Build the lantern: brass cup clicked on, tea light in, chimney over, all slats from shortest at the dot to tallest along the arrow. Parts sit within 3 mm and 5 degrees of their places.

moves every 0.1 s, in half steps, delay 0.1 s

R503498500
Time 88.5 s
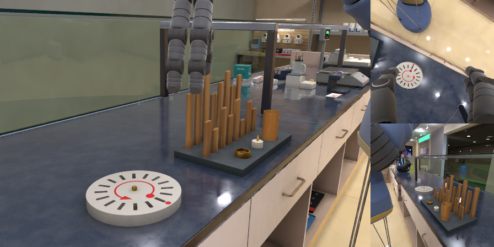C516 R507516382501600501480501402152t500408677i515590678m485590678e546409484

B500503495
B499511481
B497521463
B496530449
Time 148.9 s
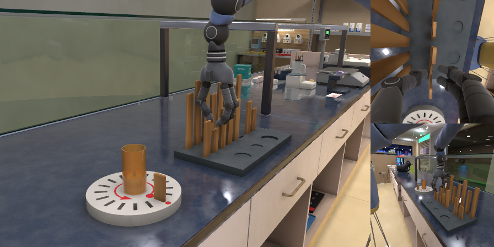C516 R528569506504600497581495442022t500477676i515522678m485522678e598432571

hold
R501510498t500501500i500498500m500498500
R501524498t500505499i500496499m500496499
R500530497t500501500i500499500m500499500
R498530499t500504499i500496499m500496499
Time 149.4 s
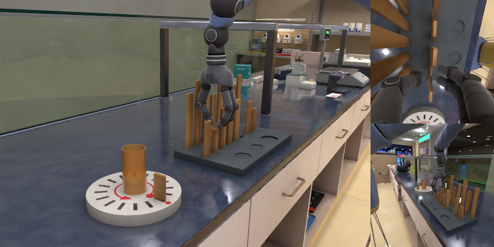C516 R528572506505600497581495442019t500478676i515520678m485520678e597434571

R501524498t500500501i500499500m500499500
R502514497t500504499i500497499m500497499
Rt500498501i500501501m500501501e500502500
R500498497t500503499i500498500m500497500
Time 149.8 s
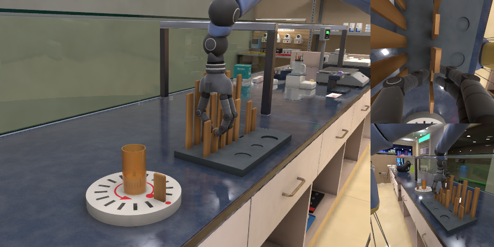C516 R528577506505600497581494442014t500481676i515518677m485518677e595438572

Rt500499501i500501501m500501501
Rt500503500i500497500m500497500
Rt500503500i500496500m500496500
Rt500504500i500495500m500495500
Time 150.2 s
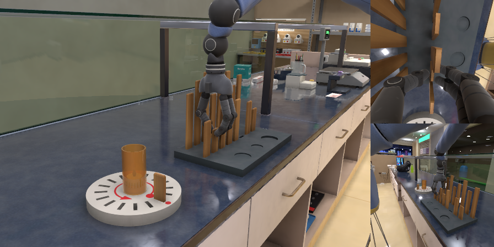C516 R527578506504600497581495442013t500482676i515517678m485517678e595437571

Rt500504500i500495500m500495500
Rt500504500i500495500m500495500
Rt500501500i500499500m500499500
Rt500504498i500497498m500497498
Rt500509496i500494497m500494497
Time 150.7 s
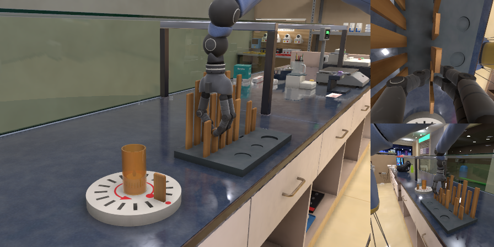C516 R527578506504600497581495442005t500486676i515513678m485513678e595437571

Rt500511495i500492496m500491496
R502488497
R502474497i500491497
R501456496502498501500t500510496i500492497
R503444492500494500500
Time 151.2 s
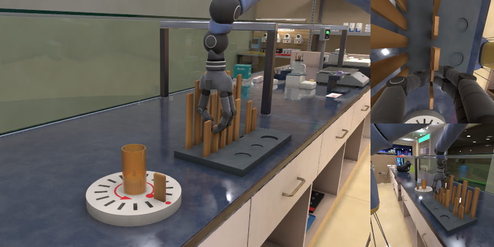C516 R528574506504600497581495442003t500486676i515512678m485512678e596436572

R509444477500484500500e514466488
R511452464500472500500e503462478
R507460451500466500500
R502470448500464500500
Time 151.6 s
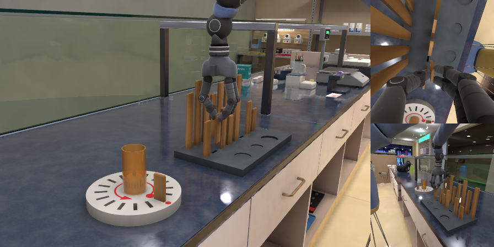C516 R529563501504600498589495455003t500486676i515512678m485512678e599428568

R495480448501462498500
R489488446500462500500
R482494446500462500500e464488460
R479498446500462500500e459490457
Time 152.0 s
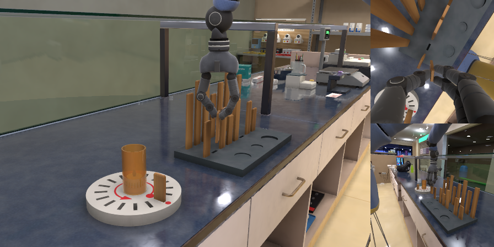C516 R527559489505600499598495483003t500486676i515512678m485512678e593423560

R475498446500462500500e458494459
R472500446500464500500e459496457
R472502446500464500500e459498457
R471500448499462502500e460498455
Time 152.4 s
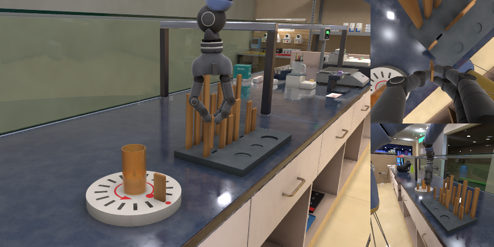C516 R521560478505600501599495512003t500486676i515512678m485512678e583420549

R471500448499462502500e463498455
R471502448500462500500e463500452
R472502446500462500500e464500450
R470502445499464502500e466500452
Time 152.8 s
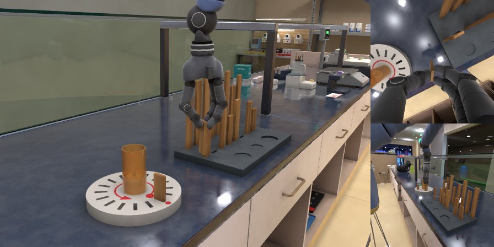C516 R515561467505600502591494541003t500486676i515512678m485512678e575419538

R469502447499464502500
R471502448500464503500
R471502448500462503500
R471502448500462500500
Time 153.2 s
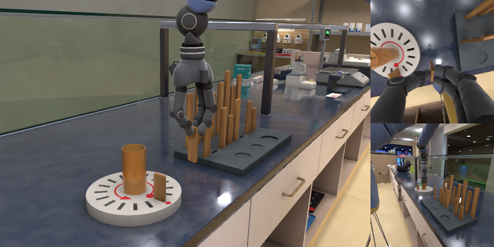C516 R508562455504600503576495565003t500486676i515512678m485512678e567418526

R471502448500464500500
R471502448499464502500e475498441
R471504448499462502500e478498441
R471504448500462503500e477504442
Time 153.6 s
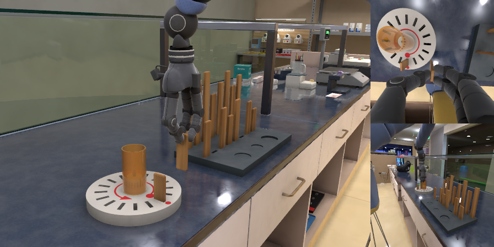C516 R500563444503600504554495584003t500486676i515512678m485512678e561417513

R471506448502464501500
R472508449500466500500
R478516458499472502500
R485524472499480502500
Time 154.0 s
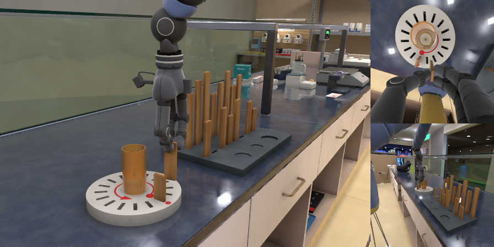C516 R494565433502600505529495596003t500486676i515512678m485512678e556418500

R495522487499490502500
R501516496
hold
R501500498
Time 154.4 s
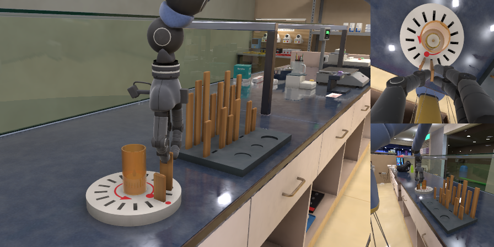C516 R492570431501600505523495597003t500486676i515512678m485512678e553421496

R501498498
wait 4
R503500500
hold
hold
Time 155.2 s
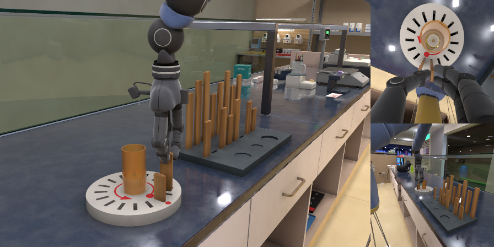C516 R492570431501600504523496597003t500486676i515512678m485512678e553421497

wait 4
R501500498
R501504498500498500500
R501508498
R501508498
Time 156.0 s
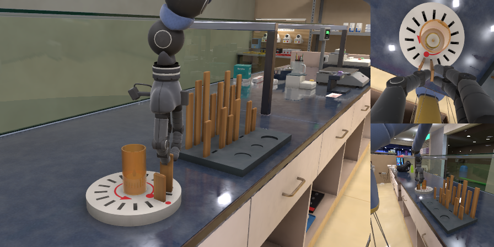C516 R492571431501600504522496597003t500486676i515512678m485512678e553422497

R501508498
R501506498
R501506498
R501508498
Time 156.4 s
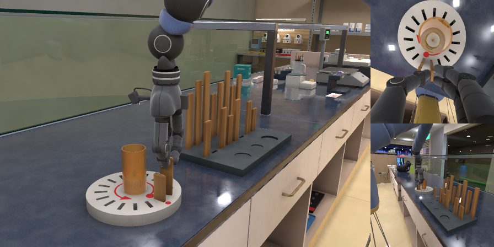C516 R492573431501600504522496597003t500486676i515512678m485512678e552423497

R501508498501500498500
R498508499
R498508499
R501508498
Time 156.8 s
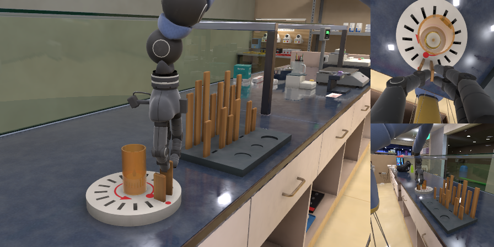C516 R492575431502600505522495597003t500486676i515512678m485512678e551425496

R501506498
R501506498
hold
hold
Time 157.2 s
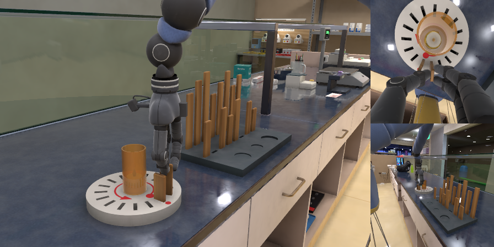C516 R492577431502600505522495597003t500486676i515512678m485512678e550426496

hold
Rt500505498i500496499m500496499
Rt500499500i500499500m500499500
Rt500498500i500502500m500502500
Rt500497500i500503500m500503500
Ri500503500m500503500
hold
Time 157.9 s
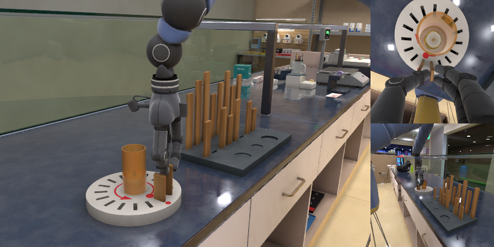C516 R492577431502600505522495597007t500484676i515514678m485514678e550426496

Rt500499500i500502500m500502500
Rt500499500m500502500
R501492498t500499500
R501478498t500499500i500501500
R505462503500502500500t500495500i500505500m500505500e515476503
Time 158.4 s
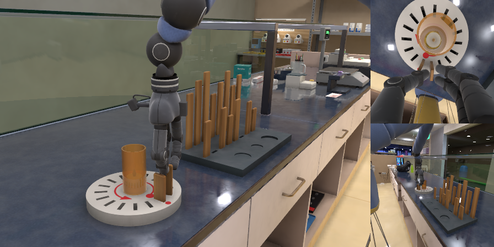C516 R492576431502600505522495597012t500482676i515517678m485517678e550426496

R509448511500506500500
R522448532500514500500
R538460558501524498500
R547470579500532497500
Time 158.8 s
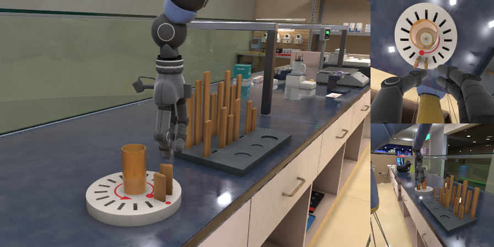C516 R495566437502600505530495595021t500477676i515521678m485521678e556419500

R551476587498536499500
R553478588500536500500e551486587
R554478587501536498500e554486579
R555480585501538498500e555492582
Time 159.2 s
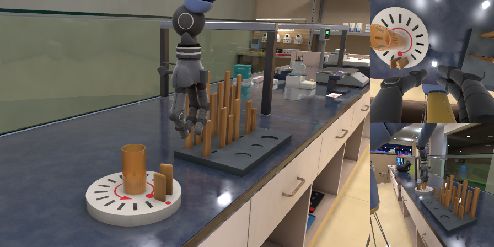C516 R507561456503600503554496584022t500477676i515522678m485522678e567415520

R553482585501538498500e558496582
R551482587501536498500e560496578
R553482585501536498500e564498576
R554482587501538498500e569500575
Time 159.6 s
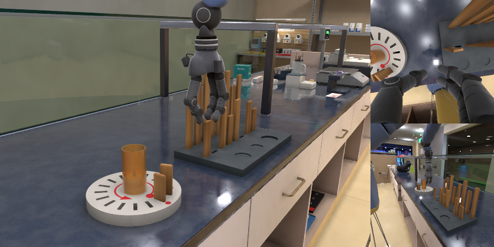C516 R519557476504600502576496565022t500477676i515522678m485522678e581413539

R554482587501538498500e572502572
R553480585501536498500e575502567
R553482585501536498500e577504564
R553484585501536498500e581506562
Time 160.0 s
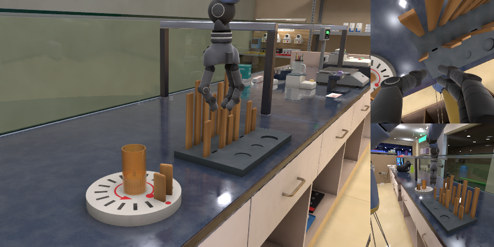C516 R531554496504600501591496540022t500477676i515522678m485522678e598413555

R553482585503536500500e584508558
R554484587503536500500e586510555
R553482585501538498500e588512552
R553486585501538498500e586516548
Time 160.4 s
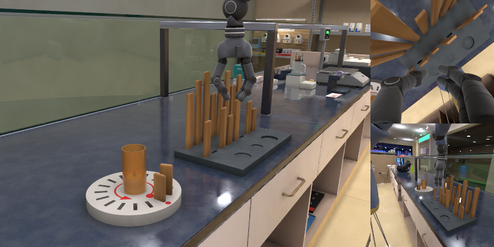C516 R543550516504600500599496513022t500477676i515522678m485522678e619414569

R553490585501536498500e586520545
R551494584501536498500e582524543
R551500584503536500500e579530541
R550512586504536498500e575536540
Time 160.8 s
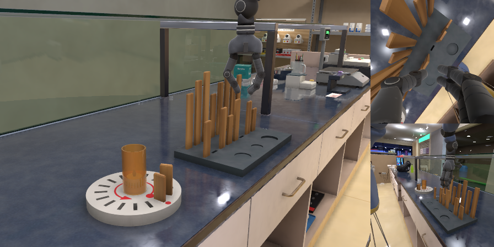C516 R555549535504600498599495484022t500477676i515522678m485522678e639418580

R546522584501536498500e569542538
R543530581501536498500e566564549
R543540579503536500500e566604563
R537546572503532500500e558608557
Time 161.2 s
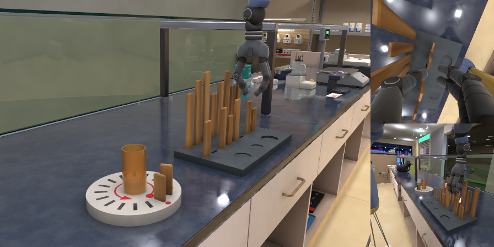C516 R565555554504600497590495457022t500477676i515522678m485522678e656429589

R529546559503526500500
R518538534503518500500
R508528513
R502514501
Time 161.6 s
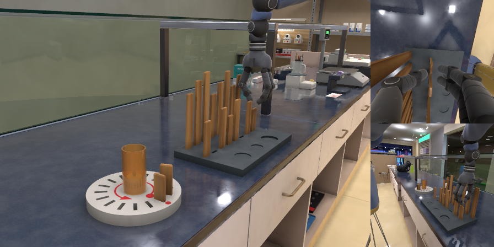C516 R571565566504600496581495442022t500477676i515522678m485522678e666445598

R501504498
hold
hold
hold
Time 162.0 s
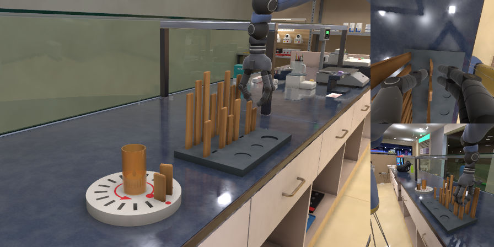C516 R571566566504600497581495442022t500477676i515522678m485522678e666447598

hold
hold
R498496496
hold
hold
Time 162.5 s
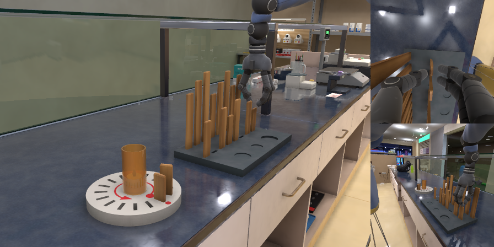C516 R570566566504600497582495442022t500477676i515522678m485522678e666447598

R501496496
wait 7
R501498498
hold
hold
hold
R501508496t500501500i500498500m500498500
R501522496500502500500t500505499i500496499m500496499
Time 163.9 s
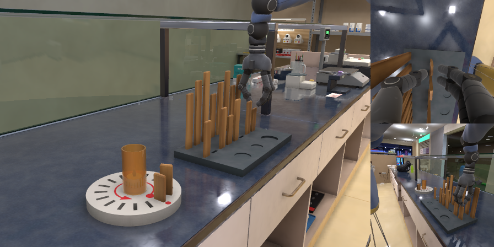C516 R570566566504600497582495442022t500477676i515522678m485522678e666447598

R501528496t500501500i500499500m500499500
R500528497t500504499i500496499m500496499
R501520498t500499500i500499500m500499500e497524508
R502510497t500504499i500497499m500496499e498522506
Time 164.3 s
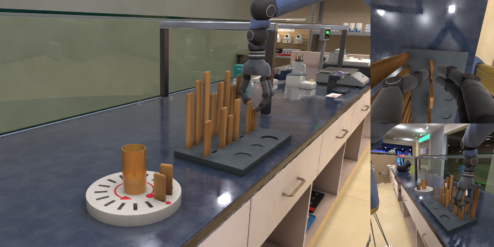C516 R570573566504600497581495442017t500480676i515519678m485519678e664450599

R502504497t500500501i500500501m500500501
Rt500502500i500498500m500498500
R500496497t500498501i500501501m500501501
Rt500503500i500497500m500496500
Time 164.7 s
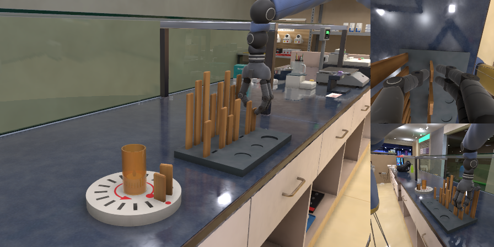C516 R570575566504600497581495442013t500482676i515517678m485517678e664452600

Ri500496500m500495500
Rt500504500i500495500
Rt500504501i500495500m500495500
Ri500495500m500495500
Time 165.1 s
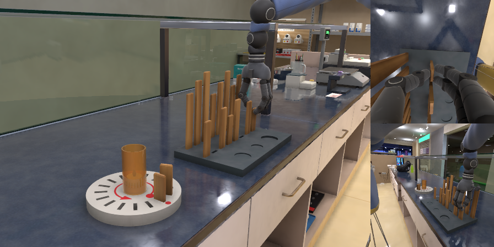C516 R570574566504600497581495442007t500484676i515514678m485513678e664452600

Rt500500499i500499500m500499500
Rt500504497i500497498m500497498
Rt500509496i500494497m500494497
R501496498t500512495i500492496m500492496
R501486498
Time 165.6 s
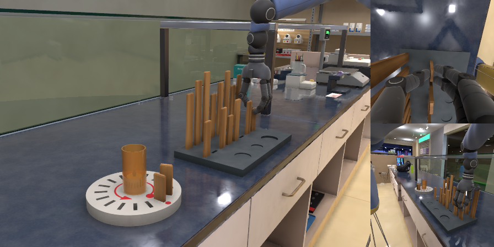C516 R570575566504600497581495442004t500485676i515512678m485512678e664452600

R501474496i500492497m500492497
R500456493500498500500
R502442490500496500500
R506438470501486498500e505470489
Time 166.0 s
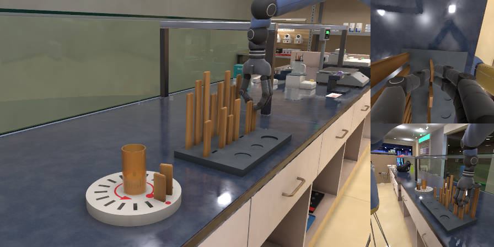C516 R570569565504600497581495442003t500486676i515512678m485511678e665450600

R508444447501474498500e493464485
R500456434501468498500e480466486
R491468425498464499500e464470485
R478480424498462499500e451468483
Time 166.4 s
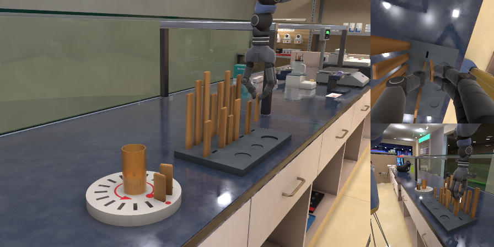C516 R571558556504600498590496457003t500486676i515512678m485511678e664442596

R469486422500462500500e438470481
R463492423500462500500e431474481
R459494425498462499500e427476478
R455496427497464500500e425482475
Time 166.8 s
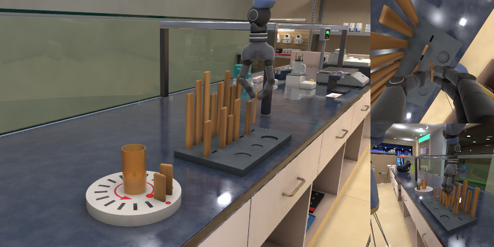C516 R565555539505600500599495485003t500486676i515512678m485511678e649434591

R454498426499464502500e425482472
R454498426499462502500e424484469
R451500427499462502500e424486466
R451500427499462502500e423488463
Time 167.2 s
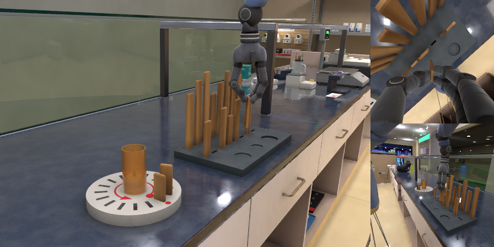C516 R554555524505600501599495514003t500486676i515512678m485511678e630428584

R453500428499462502500e426490463
R453500428500464500500e425492460
R453500428500464500500e428494457
R451500427499462502500e432494455
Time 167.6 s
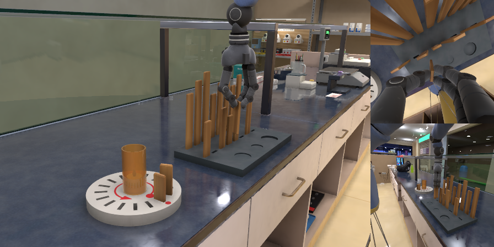C516 R543556508505600503591494542003t500486676i515512678m485511678e611424573

R450502428499462502500e433496453
R450502428499462502500e434498451
R450500428499462502500e436498448
R453500428499462502500e440498446
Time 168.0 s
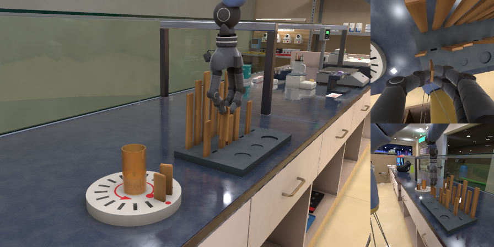C516 R532556492504600504574494567003t500486676i515512678m485511678e595422561

R453502428499464502500e441500444
R451500427499464502500
R450500428499462502500
R452502430500462500500
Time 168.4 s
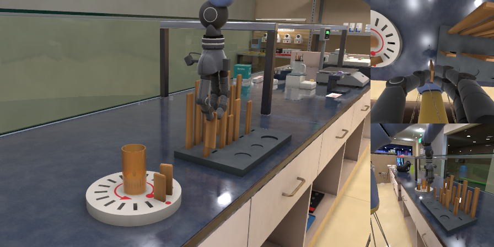C516 R520557477503600504552495585003t500486676i515512678m485511678e581421547

R453502428500462500500e449500433
R451502427500462503500e454498434
R450502428500464503500e455502435
R450504428499464502500e455506435
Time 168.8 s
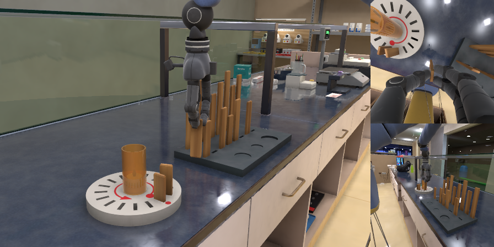C516 R509558461502600505525494597003t500486676i515512678m485511678e570420532

R452506430499462502500e458508434
R455510432499464502500e461510436
R459514437499468502500
R469520454500476503500
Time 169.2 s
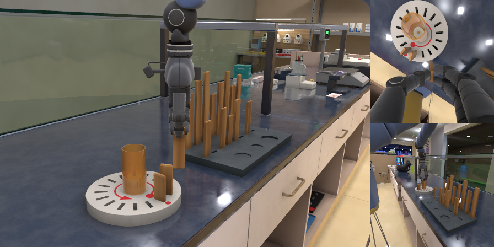C516 R498560446501600505497495600003t500486676i515512678m485511678e560421516

R481526472500486503500
R492524487499494502500
R501518496
R503508500
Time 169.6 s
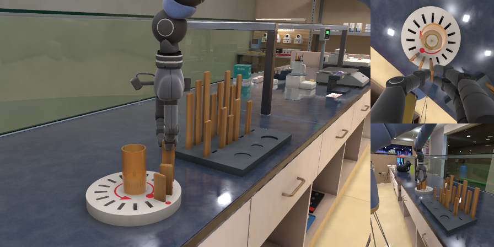C516 R493566439500600505484495599003t500486676i515512678m485511678e555424509

hold
hold
hold
hold
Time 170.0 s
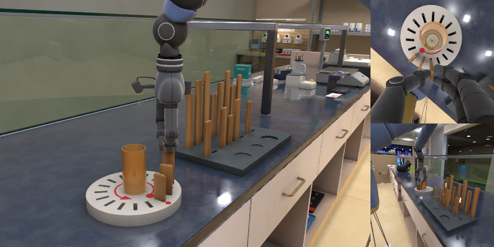C516 R493567439499600505484495599003t500486676i515512678m485511678e554425509

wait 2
R500500497
R500504497500498500500
R500508497
R500508497
R500508497
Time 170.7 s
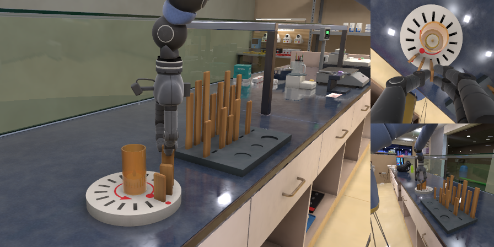C516 R493568439499600505483495598003t500486676i515512678m485511678e554426509

R501508498
R501508498
R501508498
R500508497501500498500
